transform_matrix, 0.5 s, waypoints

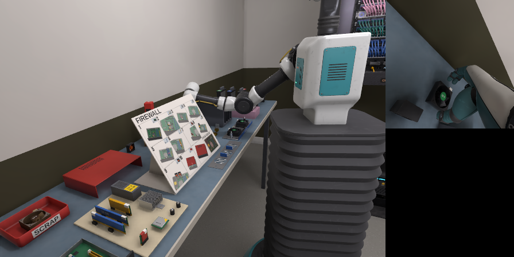R 619 -445 56, -12 -25 -96, 91 -42 0, 72, tips 15 3 125, 24 90 126, 7 91 125, -10 40 66, -22 39 60. Base. Camera 329 901 479, 16 -93 -34, -99 -15 -6
matrix: 0.407 0.905 -0.124 0.619 0.869 -0.425 -0.253 -0.445 -0.281 -0.005 -0.960 0.056; gripper: 0.072; thumb: 0.015 0.003 0.125; index: 0.024 0.090 0.126; middle: 0.007 0.091 0.125; ring: -0.010 0.040 0.066; little: -0.022 0.039 0.060
base: 0.000 0.000 0.000

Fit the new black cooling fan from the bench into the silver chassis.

matrix: 0.417 0.901 -0.115 0.621 0.866 -0.433 -0.250 -0.445 -0.276 0.005 -0.961 0.035; gripper: 0.073; index: 0.024 0.091 0.126; little: -0.021 0.039 0.060
